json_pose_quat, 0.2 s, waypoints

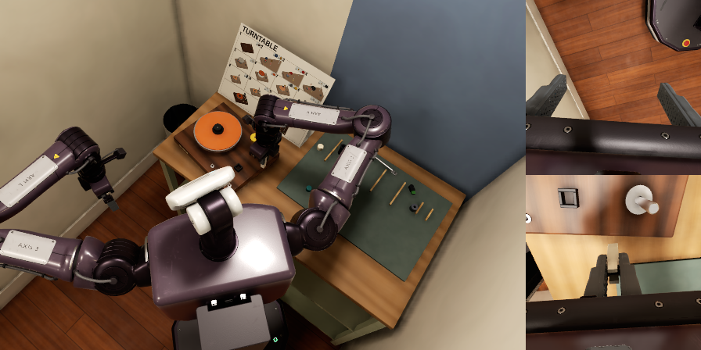R 445 -206 125, -1 -1 -100, 62 -79 0, 13. L 385 302 188, 0 0 -100, -94 -34 0, 110. Base. Camera -205 13 1293, 45 -15 -88, -22 -97 6
{"right": {"position": [0.445, -0.206, 0.125], "rotation": [0.002, 0.945, 0.326, -0.004], "gripper": 0.013}, "left": {"position": [0.385, 0.302, 0.188], "rotation": [0.000, 0.820, -0.573, 0.000], "gripper": 0.110}, "base": [0.000, 0.000, 0.000]}

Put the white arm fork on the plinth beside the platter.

{"right": {"position": [0.457, -0.158, 0.137], "rotation": [-0.001, 0.955, 0.297, -0.002], "gripper": 0.007}, "left": {"position": [0.384, 0.302, 0.188], "rotation": [0.000, 0.820, -0.573, 0.001]}}
